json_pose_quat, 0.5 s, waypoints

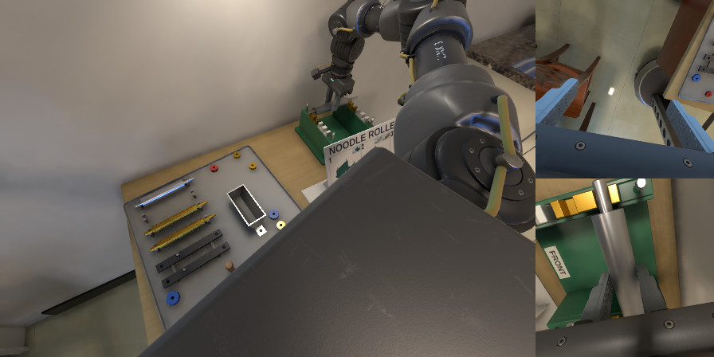R 462 -688 129, -1 0 -100, 96 -28 -1, 30. L 420 399 396, 0 0 -100, -17 -98 0, 110. Base. Head -42 56. Camera 103 -48 671, 42 -37 -83, -67 -74 0
{"right": {"position": [0.462, -0.688, 0.129], "rotation": [0.001, -0.801, -0.599, 0.005], "gripper": 0.030}, "left": {"position": [0.420, 0.399, 0.396], "rotation": [0.001, 0.996, -0.087, 0.000], "gripper": 0.110}, "base": [0.000, 0.000, 0.000], "head": [-0.733, 0.977]}

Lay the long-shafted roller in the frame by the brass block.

{"right": {"position": [0.461, -0.687, 0.121], "rotation": [0.001, -0.801, -0.599, 0.004], "gripper": 0.000}, "left": {"position": [0.420, 0.400, 0.396]}}
